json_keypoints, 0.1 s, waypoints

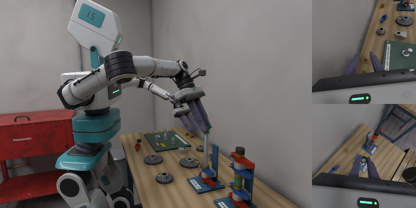R 575 -217 246, 40 -29 -87, -59 -81 0, 24. L 554 310 62, 50 -50 -71, -70 -71 0, 46. Base. Camera 481 -966 491, -13 97 -20, 99 13 -3
{"right": {"points": [526.7, -181.4, 350.2, 587.9, -199.2, 246.2, 562.1, -234.2, 246.1]}, "left": {"points": [494.1, 369.1, 147.0, 531.4, 286.2, 62.0, 577.5, 333.1, 61.9]}, "base": [0.0, 0.0, 0.000]}

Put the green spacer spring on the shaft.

{"right": {"points": [527.1, -181.6, 344.9, 581.4, -208.8, 240.9, 569.5, -224.9, 240.8]}, "left": {"points": [494.1, 368.8, 147.7, 531.3, 286.0, 62.7, 577.5, 332.8, 62.7]}, "base": [0.0, -0.1, 0.000]}
